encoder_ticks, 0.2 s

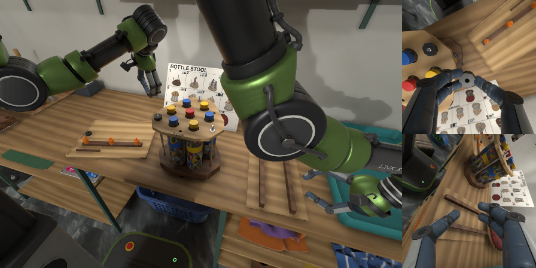R joints 78 22 57 0 -106 -121, 232 -566 178, 41 74 -54, 63 19 75, 32, tips 0 -25 145, 12 24 147, -12 24 147. L joints -41 9 101 -42 -113 -95, 441 -6 283, -1 -2 -100, 50 87 -2, 18, tips 0 17 142, 12 -19 146, -12 -18 145. Torso joints 844. Base. Camera -124 -343 604, 74 18 -64, 24 -97 0
2937,2300,2697,2047,843,675,32,0,-25,145,12,24,147,-12,24,147,1585,2154,3202,1572,766,963,18,0,17,142,12,-19,146,-12,-18,145,844,0,0,2048

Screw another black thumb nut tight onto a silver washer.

2938,2299,2699,2047,842,675,31,0,-24,146,12,24,147,-12,24,147,1557,2257,3066,1583,774,1016,3,0,-9,130,12,6,135,-12,6,135,844,0,0,2048
